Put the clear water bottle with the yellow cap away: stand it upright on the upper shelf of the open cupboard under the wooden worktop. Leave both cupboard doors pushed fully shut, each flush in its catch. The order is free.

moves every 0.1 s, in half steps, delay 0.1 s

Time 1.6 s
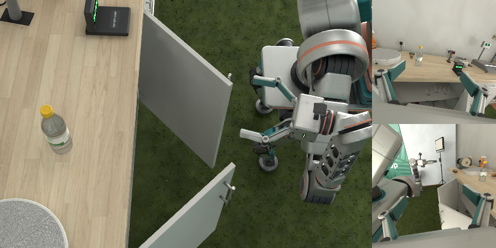C562 R554758547500507400400492499144e562826654 L548749401404507527527498596144e612829377

hold
L498500499
L495498496500502500500
L486496492502504501500
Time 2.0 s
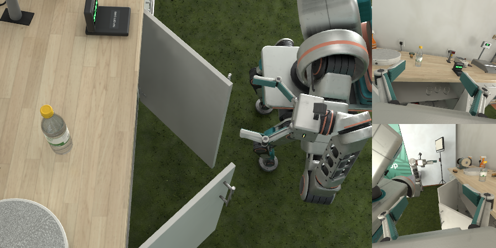C562 R554758547500507400400492499144e562826654 L548749401404507527527498596144e612829377

L474494484504506501500e482500503
L459492475506508502500e472500504
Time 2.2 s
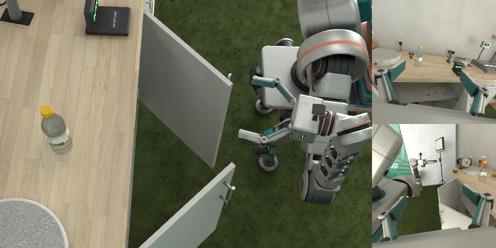C562 R554758547500507400400492499144e562826654 L547749400404507529529498596144e611829377

L445492469506510502500e463498505
L429492464506510502500e457496506
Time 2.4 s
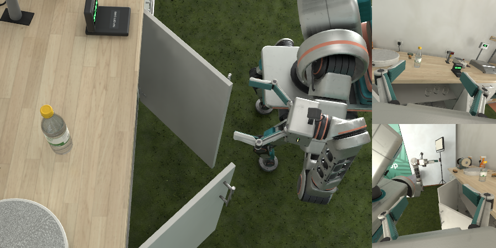C562 R554758547500507400400492499144e562826654 L543748398405506531531496595144e608828378

L415494462506512502500e452494506
L400498459506512500500e445492508
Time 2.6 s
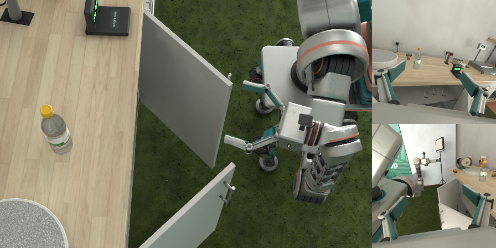C562 R554758547500507400400492499144e562826654 L536747395406505535535495594144e605828378

L383504458506514500500e440488511
L369512463505512497500e436486512
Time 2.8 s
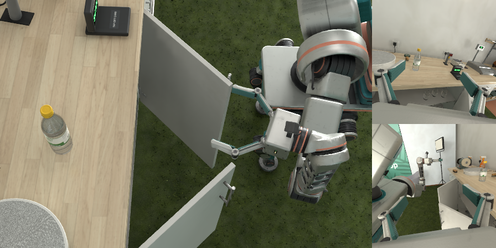C562 R554758547500507400400492499144e562826654 L530747392408505538537494593144e603827378

L357520467503512497500e433482513
L349528473501510496500e433480515
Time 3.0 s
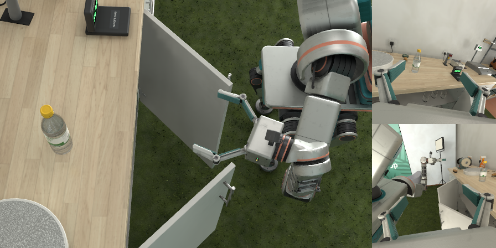C562 R554758547500507400400492499144e562826654 L520748389409505542541492591144e598826379

L343536480499510496500e433476515
L343544486496508493500e434474518
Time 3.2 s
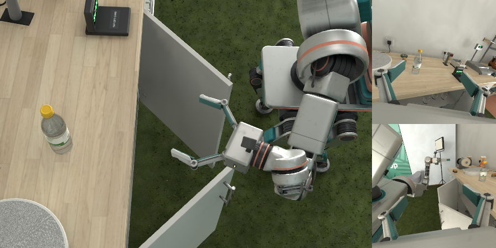C562 R554758547500507400400492499144e562826654 L508750387411506545544491589144e593824380

L344552492494506492500e437470516
L350556498490502491500e440468517
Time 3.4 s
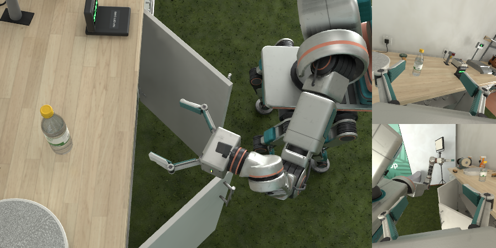C562 R554758547500507400400492499144e562826654 L495754386413509548547491588144e587822381

L361558502488500490500e445468517
L374558502486500492500
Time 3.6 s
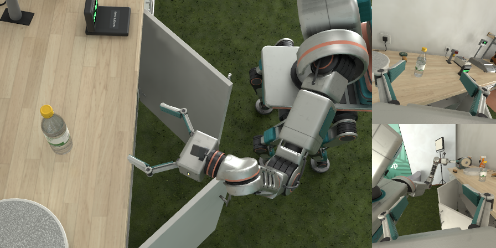C562 R554758547500507400400492499144e562826654 L483758386413512549548492587144e582819382

L389558502486500492500
L403556502486498492500
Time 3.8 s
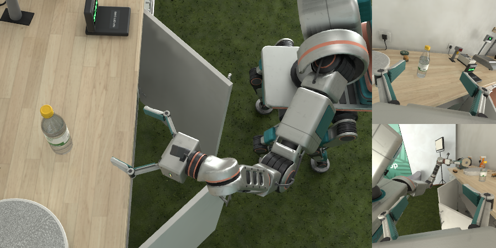C562 R554758547500507400400492499144e562826654 L471764386414517549548495587144e576814384

L420548501488498492500
L437540500488498492500
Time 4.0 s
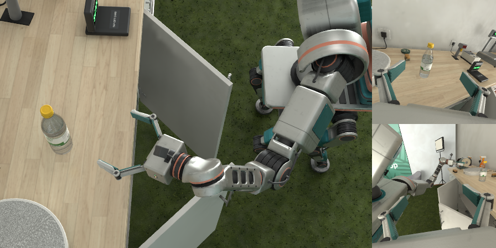C562 R554758547500507400400492499144e562826654 L465767387415520548548496587144e575813385

L452532498491498495500
L467522498493498496500
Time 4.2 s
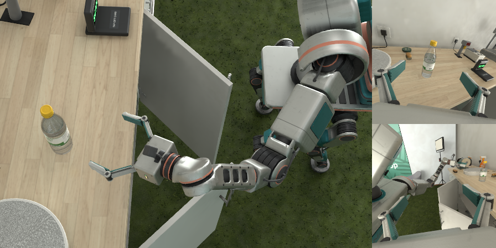C562 R554758547500507400400492499144e562826654 L460770387415523547548498588144e572811386

L482514499
hold
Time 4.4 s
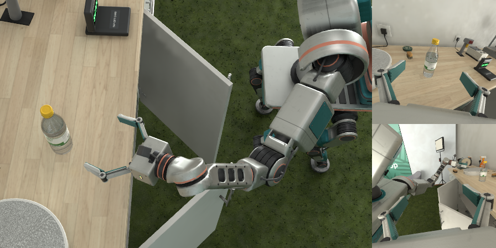C562 R554758547500507400400492499144e562826654 L457772386415525546548499588144e570810386

hold
hold
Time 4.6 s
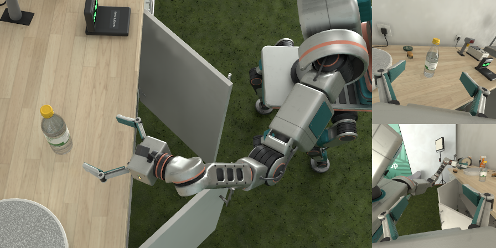C562 R554758547500507400400492499144e562826654 L457772386415526546548500588144e570810386

hold
L497502503
L478512512497500495500
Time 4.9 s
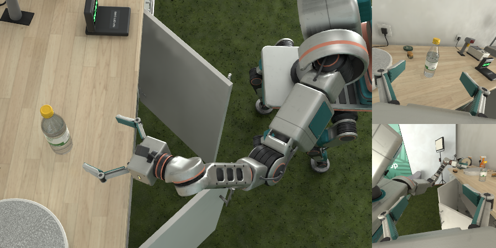C562 R554758547500507400400492499144e562826654 L457773386415526546547500588144e570810387

L453526525495500490496
L431538535492498485500
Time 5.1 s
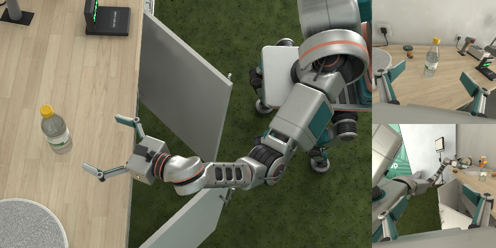C562 R554758547500507400400492499144e562826654 L454774388416528546547500588142e568809388

L421544541490498484494
L416546543491498483500
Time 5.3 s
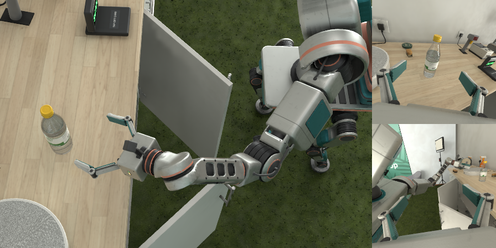C562 R554758547500507400400492499144e562826654 L448778391417533545547500588136e564806390

L416548543490498484488
L413548545492498485500
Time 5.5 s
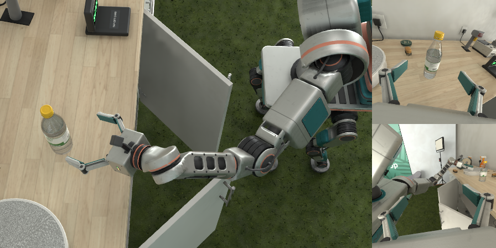C562 R554758547500507400400492499144e562826654 L443780394418536544547500588132e562805392

L416548543493498489482
L418544542
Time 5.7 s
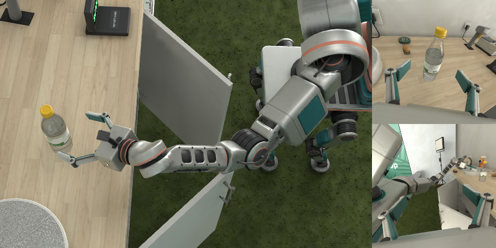C562 R554758547500507400400492499144e562826654 L436784397419541543547500588120e557802395

L423542541497498497489
L435534535
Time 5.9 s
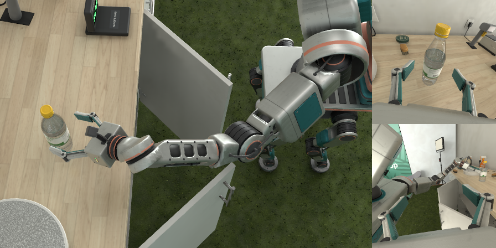C562 R554758547500507400400492499144e562826654 L430788401420543542547500588104e553799400

L450526527500498500493
L461520519
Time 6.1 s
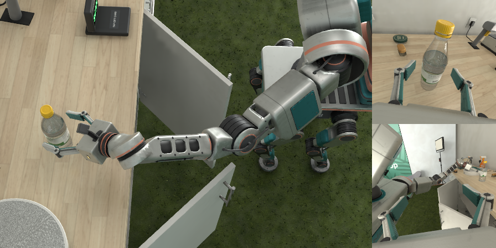C562 R554758547500507400400492499144e562826654 L424791404420543542547500588097e549796404

L468518515500500500500
L478512510
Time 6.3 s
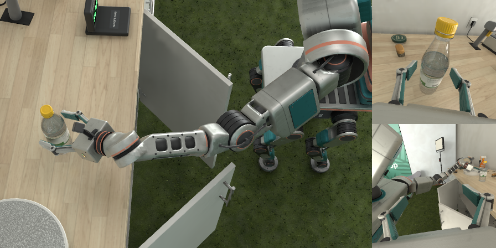C562 R554758547500507400400492499144e562826654 L421792405420543542546500589094e547795407

hold
hold
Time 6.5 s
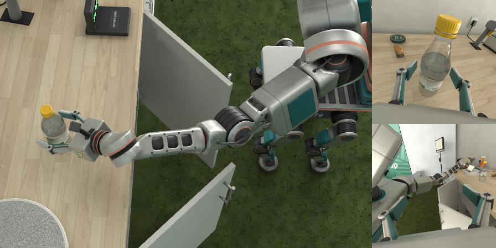C562 R554758547500507400400492499144e562826654 L420793406420543542547500588094e546793409

L498500499500500500460
hold
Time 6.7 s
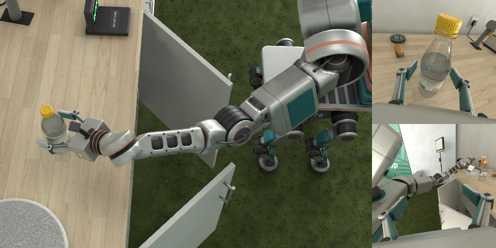C562 R554758547500507400400492499144e562826654 L419793406420543542547500588094e545793409

hold
hold
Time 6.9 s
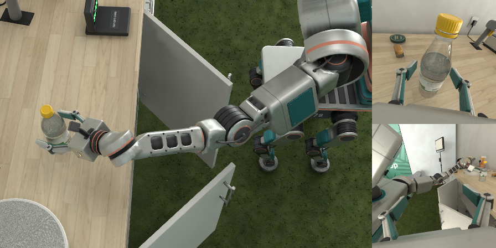C562 R554758547500507400400492499144e562826654 L419793406420543542547500588094e545792409

hold
hold
hold
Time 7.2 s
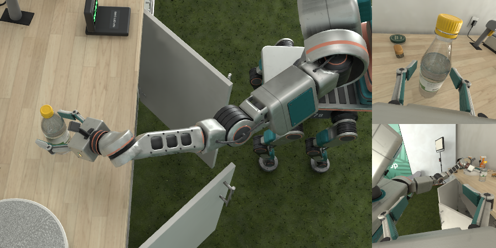C562 R554758547500507400400492499144e562826654 L419793406420543542547500588083e545792409

hold
hold
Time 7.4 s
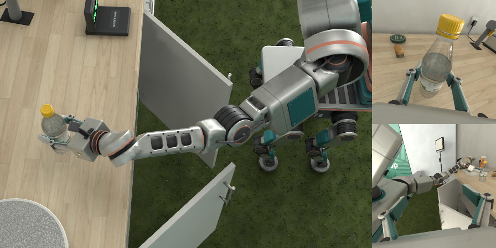C562 R554758547500507400400492499144e562826654 L419793406420543542547500588061e545792409

hold
L504498501
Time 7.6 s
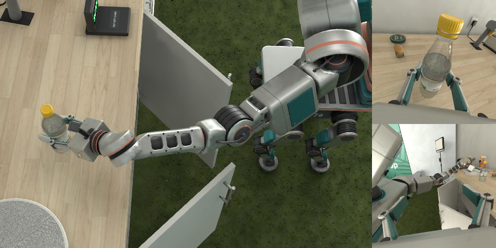C562 R554758547500507400400492499144e562826654 L419793406420543542547500588059e545792409

L517482499500500500493
L534464498500500500504
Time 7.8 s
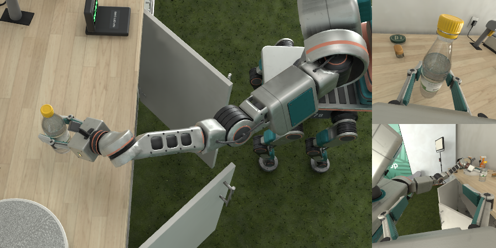C562 R554758547500507400400492499144e562826654 L419793406420543542547500588059e545792409

L549442496
L559430497e527516464
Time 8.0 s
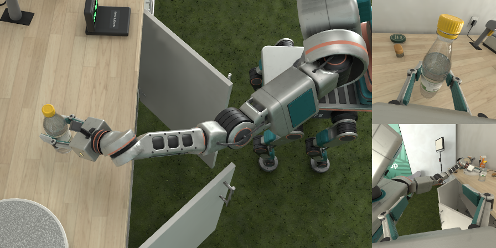C562 R554758547500507400400492499144e562826654 L421792406420543542546500589058e547794407

L561428498
L561432498
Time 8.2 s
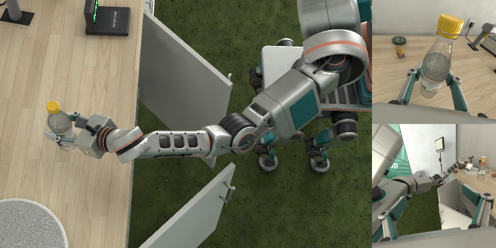C562 R554758547500507400400492499144e562826654 L427785406420543542546500589058e550796403

L565434499500500500500
L572438503
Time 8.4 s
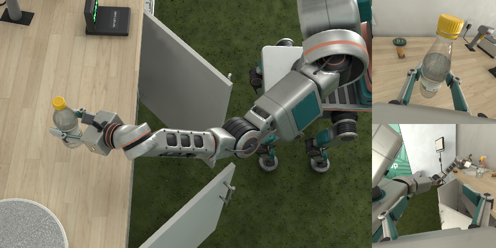C562 R554758547500507400400492499144e562826654 L430781405420543542546500589058e551797401

L582460512
L586484520
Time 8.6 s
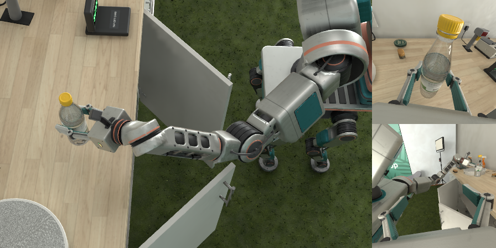C562 R554758547500507400400492499144e562826654 L437775405420543541546500589058e556798396

L565498520
L540500514
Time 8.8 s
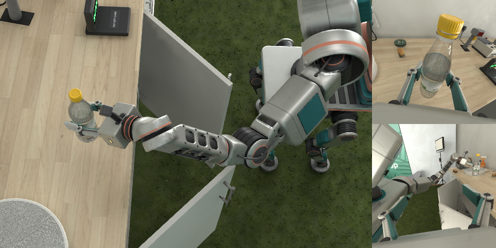C562 R554758547500507400400492499144e562826654 L442774407420543541546500589058e558800394

hold
hold
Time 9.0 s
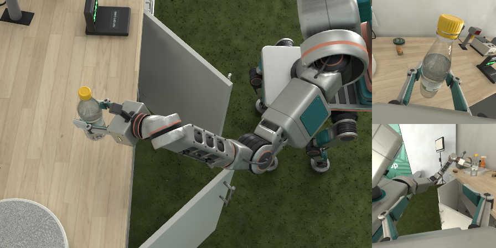C562 R554758547500507400400492499144e562826654 L447774408420543541546500589058e561803392

hold
hold
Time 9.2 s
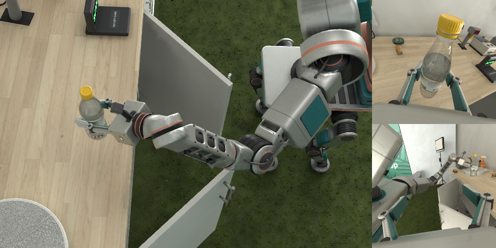C562 R554758547500507400400492499144e562826654 L447774408420543542546500589058e561803392

L534504512e519526491
L570510525500498500500e543548475
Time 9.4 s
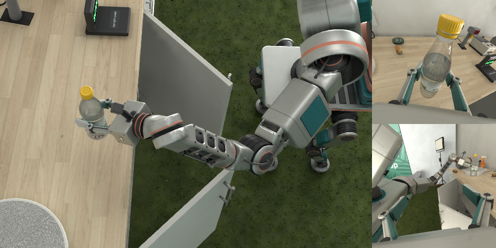C562 R554758547500507400400492499144e562826654 L447774408420543542546500589058e562803392

L607516539e568564462
L628518547500498500500e584564457
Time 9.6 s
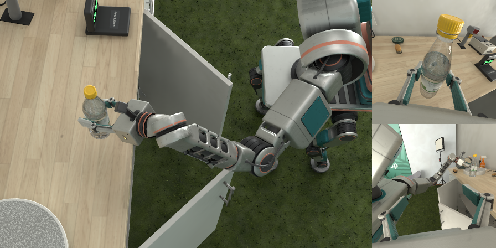C562 R554758547500507400400492499144e562826654 L453775410419543541545500589058e566809389

L636522554e590558458
L640526555e593554463
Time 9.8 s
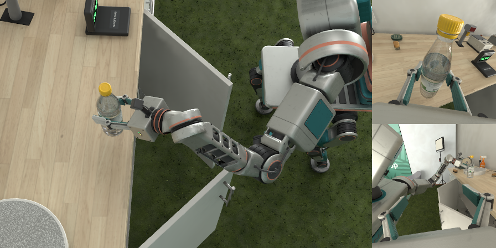C562 R554758547500507400400492499144e562826654 L461776413419543540545500589058e570811387

L635536558e590558471
L628552560501500498500e589564483
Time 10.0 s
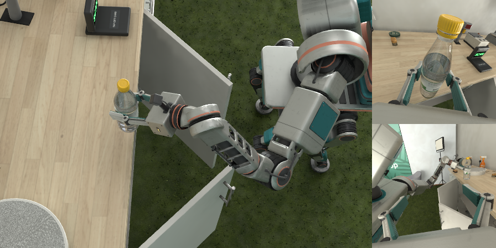C562 R554758547500507400400492499144e562826654 L472778417419542540544500590058e577816384

L616574560e585578496
L601592560e582590512
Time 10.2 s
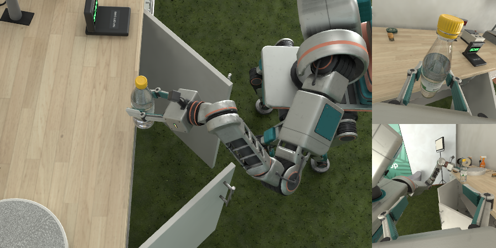C562 R554758547500507400400492499144e562826654 L484783423419542540544500590058e588825382

L577612555499500498500e577600529
L556626550
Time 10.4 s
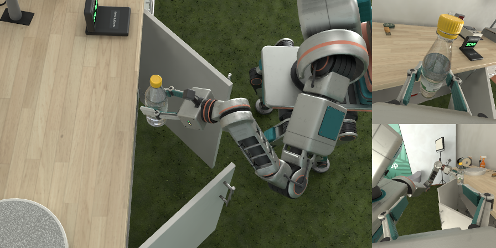C562 R554758547500507400400492499144e562826654 L492791428419542540544500590058e594833384

L534636546
L521642542501498498500
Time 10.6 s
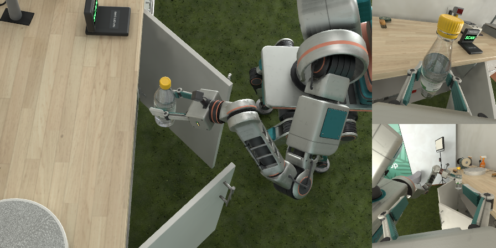C562 R554758547500507400400492499144e562826654 L496798431419543539544500590058e597837386

L509644538e573596570
L505646539e574590575
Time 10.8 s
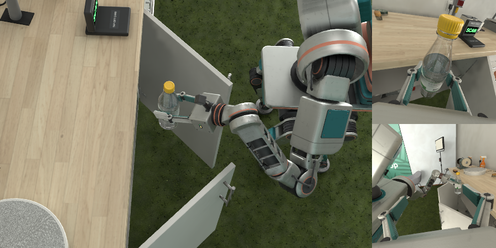C562 R554758547500507400400492499144e562826654 L498812435418543539543500590058e606849393

L503646539e572582578
L501646538e574574579
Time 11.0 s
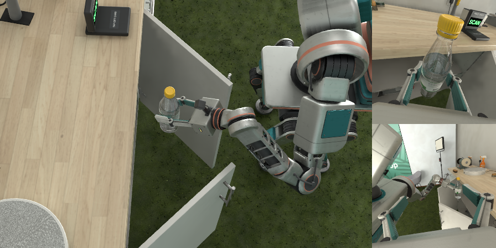C562 R554758547500507400400492499144e562826654 L498821437418543539543500590058e609853396

L498646535500498500500e569564582
L491646531500496500500e563556582
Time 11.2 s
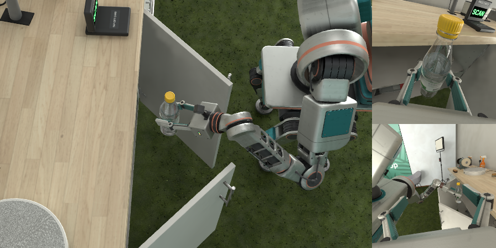C562 R554758547500507400400492499144e562826654 L498836441418543539543500590058e618862406

L476644524498494499500e545548578
L461638513499492498500e522540573
